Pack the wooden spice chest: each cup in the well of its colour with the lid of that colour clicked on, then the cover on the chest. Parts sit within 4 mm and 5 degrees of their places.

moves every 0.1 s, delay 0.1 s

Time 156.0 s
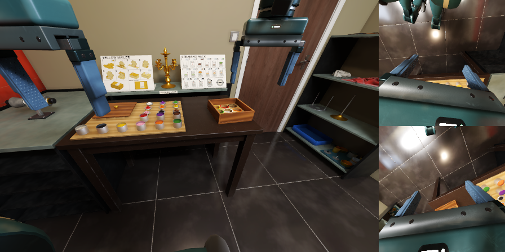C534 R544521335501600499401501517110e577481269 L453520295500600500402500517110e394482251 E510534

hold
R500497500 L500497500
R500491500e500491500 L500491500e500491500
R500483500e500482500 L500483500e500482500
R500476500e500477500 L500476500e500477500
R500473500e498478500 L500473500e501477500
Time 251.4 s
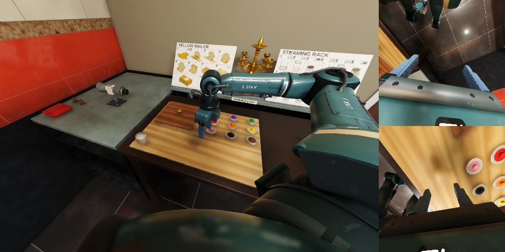C542 R513593345501600499548500588057e586534329 L420516250500600500413500450110e404479178 E470542

R432500510500474501500
R432500510500475500500
R432499510501475500500e431498509
R432499510501474501500e433497502
R433502510500474501500
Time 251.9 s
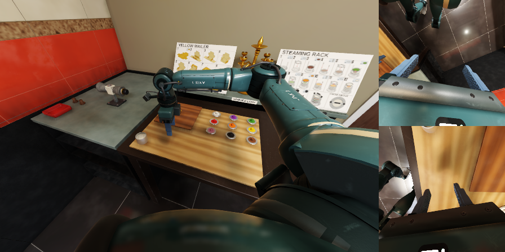C542 R477593349501600499503501600057e550534339 L421517250500600500413500450110e404479178 E470542

R434505510500475501500
R442511509501479501500
R455520508501483501500
R473524506501489501500
R488522504501495500500
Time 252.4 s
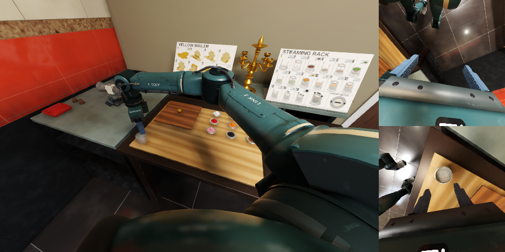C542 R445597353500600499463501593057e517537334 L421516250500600500413500450110e404479179 E470542

R497514503
R499506502
R500501501500500501500
hold
hold
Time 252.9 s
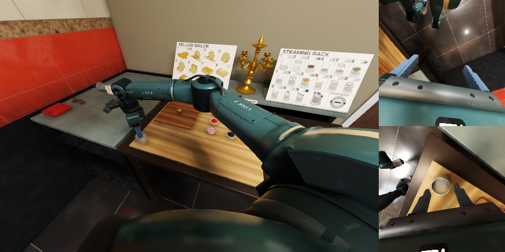C542 R441603354500600500458500591057e512540331 L420516250500600500413500450110e404479179 E470542

hold
R501505499500500500509
R501509498
R500513499
R500514500
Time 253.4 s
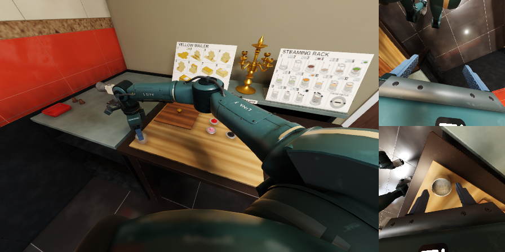C542 R442606354500600500458500591066e513541332 L420516250500600500413500450110e404479179 E470542

R500511499
R500506499
R500502500
hold
hold
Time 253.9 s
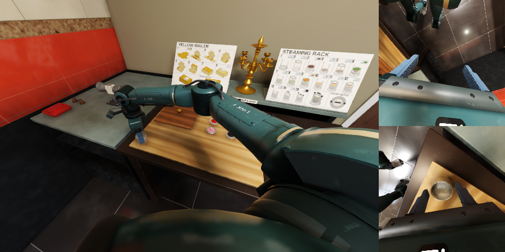C542 R442610354500600500458500591066e513543331 L420516250500600500413500450110e404479179 E470542

hold
R500500500500500500474
hold
hold
hold
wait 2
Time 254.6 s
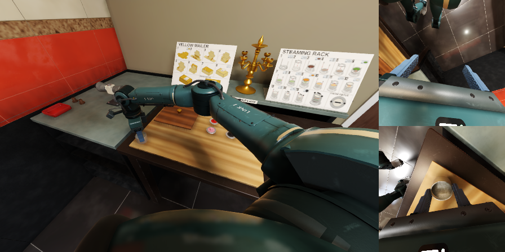C542 R442610354500600500458500591051e513543331 L420516250500600500413500450110e404479179 E470542

R500495500
R500487500
R503475499
R509463498
R519458496
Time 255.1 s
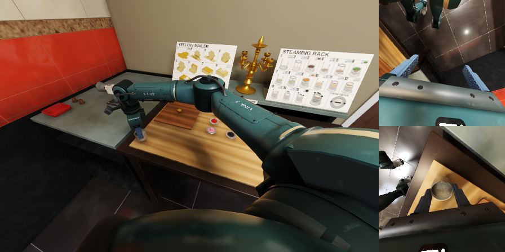C542 R443602353500600500458500591051e514541332 L420516250500600500413500450110e404479178 E470542

R533462493
R548472491500499500500
R559483489
R566492487499499499500
R568498486
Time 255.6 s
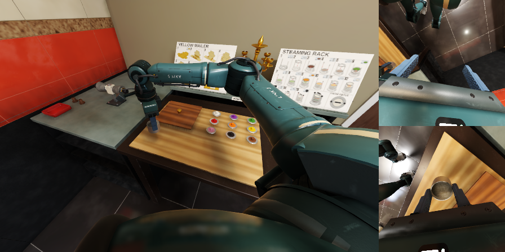C542 R465587349499600500457499590051e537531339 L420516250500600500413500450110e404479178 E470542

R568500486
R569501486e567499489
R569501486500499499500
R569501486
R569501486499499499500
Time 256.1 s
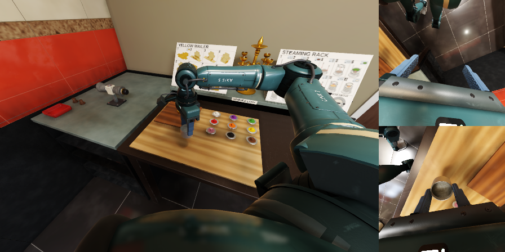C542 R501588342500600500456500590051e572532335 L420516250500600500413500450110e403479178 E470542

R569501486499499500500
R569501486
R569501486500499499500
R570501486
R570501486499499499500
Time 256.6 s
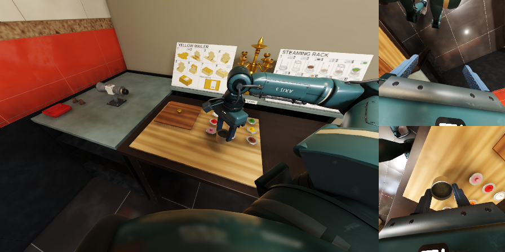C542 R537587335500600500455500589051e605535313 L420516250500600500413500450110e403479178 E470542

R569501486
R569501486e527510429
R569500486500499499500e520513428
R569500486e511512433
R569501486e505509438
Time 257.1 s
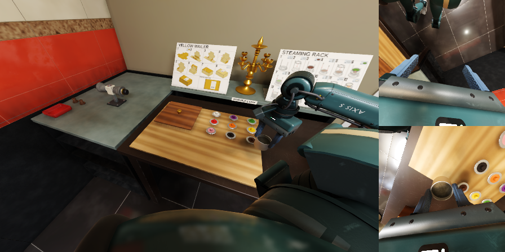C542 R573588327499600500454500589051e623541276 L420517250500600500413500450110e403479178 E470542

R570501486499499499500e500506447
R570500486e497504455
R569500486500499500500e496493460
R569500486e495485467
R568499486500499499500e496488477 Le500498500
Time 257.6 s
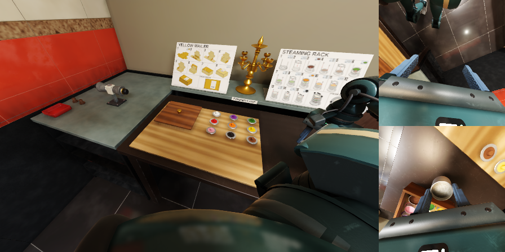C542 R609587320499600500452500588051e623542249 L420516250500600500413500450110e404478178 E470542

R569500486e497493486
R568501486500499499500e498499492
R565501487e499499497
R559505488e501500504
R547514491
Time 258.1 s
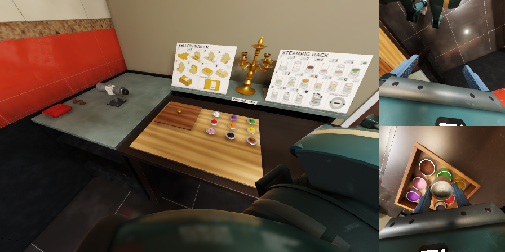C542 R644589313499600500451500587051e622540242 L420517250500600500413500450110e404479178 E470542

R531523495
R517527498
R507525500
R501517501
hold
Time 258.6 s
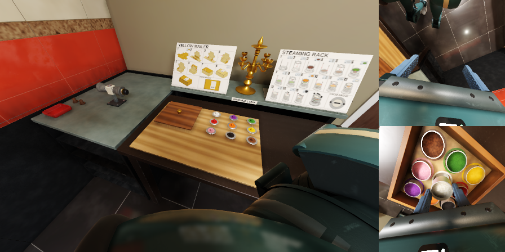C542 R656600311500600499451500587051e622542244 L420517250500600500413500450110e403479178 E470542

R500501500
hold
R500500500
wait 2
R500501500
R500503500
R500505500
R500506500
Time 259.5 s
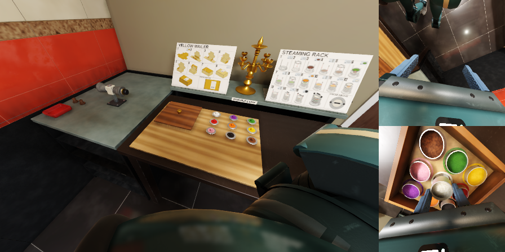C542 R656601311500600500451500587051e622543244 L420517250500600500413500450110e404479178 E470542

R500506500e500506501
R500506500
R500506500
R500505500
R500505500
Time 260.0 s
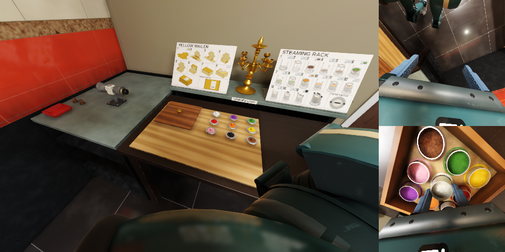C542 R656604311500600500451500587051e622544244 L420516250500600500413500450110e404479178 E470542

R500506500
R500506500
R499505500
R499505500
R500506500
